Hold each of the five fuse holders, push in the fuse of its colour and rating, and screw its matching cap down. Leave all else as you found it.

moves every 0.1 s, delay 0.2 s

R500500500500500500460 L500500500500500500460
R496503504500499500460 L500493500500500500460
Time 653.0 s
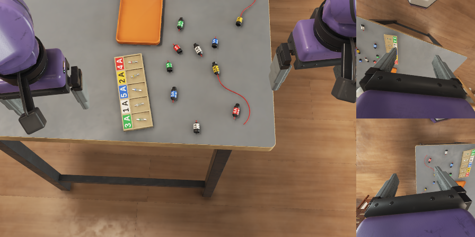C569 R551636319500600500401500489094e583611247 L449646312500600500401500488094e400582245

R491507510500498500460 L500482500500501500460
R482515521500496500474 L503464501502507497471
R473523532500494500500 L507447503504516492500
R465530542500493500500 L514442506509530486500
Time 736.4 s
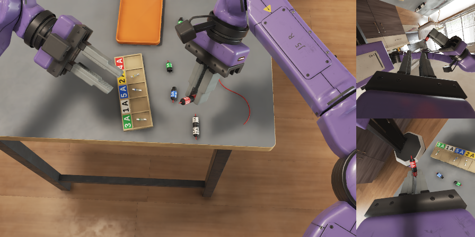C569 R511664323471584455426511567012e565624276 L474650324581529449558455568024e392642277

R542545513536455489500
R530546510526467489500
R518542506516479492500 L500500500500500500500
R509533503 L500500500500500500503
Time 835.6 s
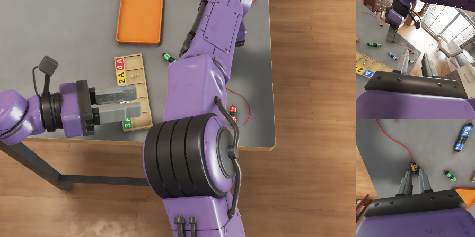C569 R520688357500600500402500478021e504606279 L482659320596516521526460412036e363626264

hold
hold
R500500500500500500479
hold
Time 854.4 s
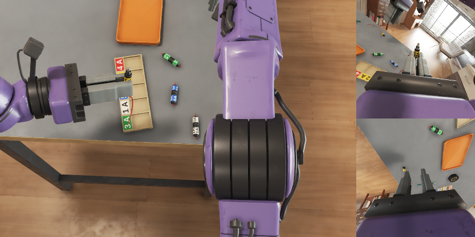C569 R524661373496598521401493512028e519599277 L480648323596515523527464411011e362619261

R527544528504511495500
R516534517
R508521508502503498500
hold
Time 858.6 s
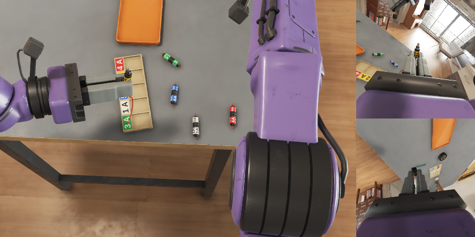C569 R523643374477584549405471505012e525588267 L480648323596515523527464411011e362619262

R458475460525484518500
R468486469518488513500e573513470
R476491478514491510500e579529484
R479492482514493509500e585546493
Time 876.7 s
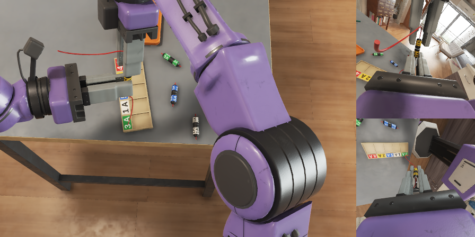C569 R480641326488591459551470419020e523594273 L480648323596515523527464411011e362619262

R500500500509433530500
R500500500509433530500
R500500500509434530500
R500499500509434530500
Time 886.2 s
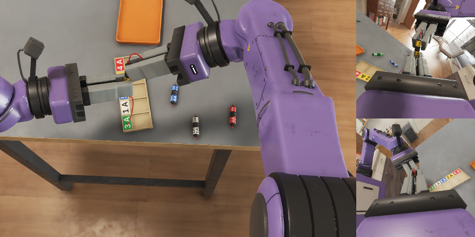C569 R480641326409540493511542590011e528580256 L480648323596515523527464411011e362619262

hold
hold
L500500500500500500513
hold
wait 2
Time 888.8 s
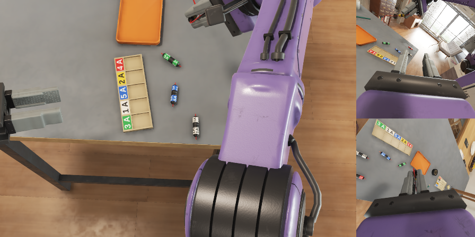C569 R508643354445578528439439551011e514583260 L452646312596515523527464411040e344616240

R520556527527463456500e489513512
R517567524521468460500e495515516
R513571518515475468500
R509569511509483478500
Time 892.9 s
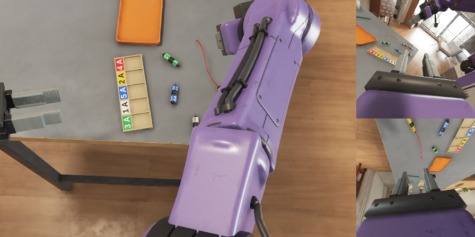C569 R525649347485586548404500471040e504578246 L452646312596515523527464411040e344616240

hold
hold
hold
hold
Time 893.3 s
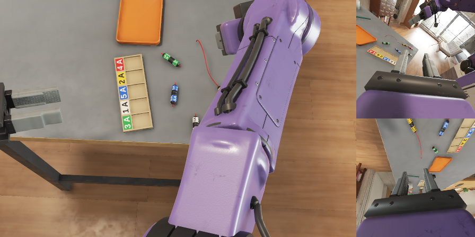C569 R525649347485586548404500471040e504578246 L452646312596515523527464411040e344616240

hold
hold
hold
hold
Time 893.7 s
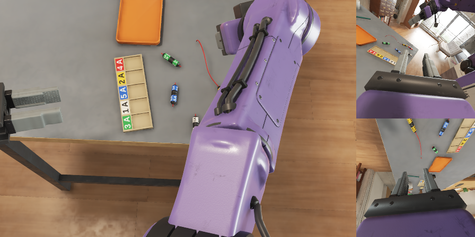C569 R525649347485586548404500471040e504578246 L452646312596515523527464411040e344616240

done
